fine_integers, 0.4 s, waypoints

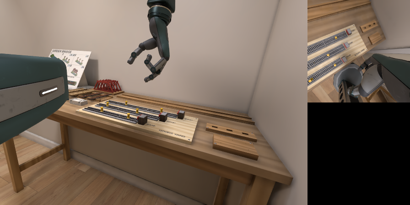R 258 351 203, -67 -1 -74, 72 -24 -65, 37, tips 15 11 125, 15 83 126, 6 44 74. Base. Camera 280 -81 226, 6 96 -27, 100 -4 8
25792,35105,20309,-20293,-15938,7927,3712,1500,1121,12466,1506,8296,12576,646,4370,7392,0,0,0

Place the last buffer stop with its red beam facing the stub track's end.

25784,34965,20715,-20236,-16001,8052,3940,1517,949,12462,1511,8438,12572,642,4322,7361,7,0,-3
